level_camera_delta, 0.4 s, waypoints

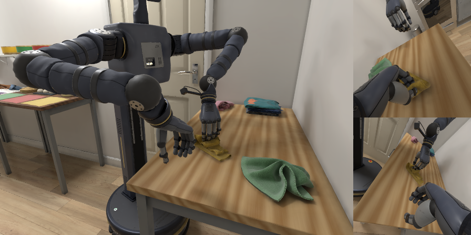R -19 274 482, -1 100 0, 60 0 80, 34, tips 15 22 124, 21 71 125, 4 72 125, -13 72 122, -28 74 109. L 109 332 727, -1 100 4, 4 -4 100, 3, tips 17 -42 122, 21 -61 125, 4 -60 125, -12 -55 122, -28 -56 109. Base. Camera 1172, -1 32 95, 100 2 0

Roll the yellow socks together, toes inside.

R500500500500500500501t500500500i500500500m500500500r500500500l500500500 L503492491528491500497t502475487i499519493m500510496r500500499l500500500 B500500500
